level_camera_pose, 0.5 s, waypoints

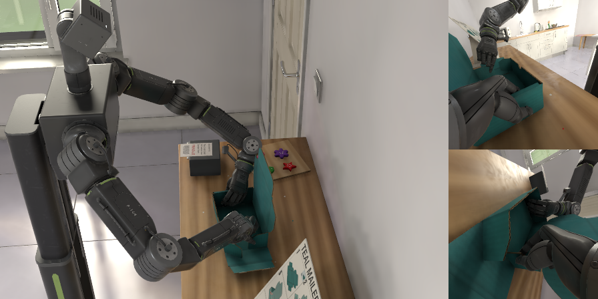R 59 1355 1324, 45 89 8, -17 0 99, 0, tips 11 33 104, 14 42 105, 6 37 53, -8 34 48, -18 34 44. L -26 1371 1524, -51 85 -12, -6 10 99, 3, tips 15 -31 104, 17 -47 105, 3 -45 105, -10 -43 102, -24 -43 92. Base. Camera 1397, -1 60 80, 100 2 0
R515839581545589508483500599000t500500500i500500500m500500500r500500500l500500500 L493843631449585488494510599003t500500500i500500500m500500500r500500500l500500500 B500500500

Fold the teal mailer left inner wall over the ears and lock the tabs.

R515839581544589508483500599001t507537476i508465475m500501500r500501499 L492847631442580488494510599000t504465479i499520490m501509496r501505498l500500499
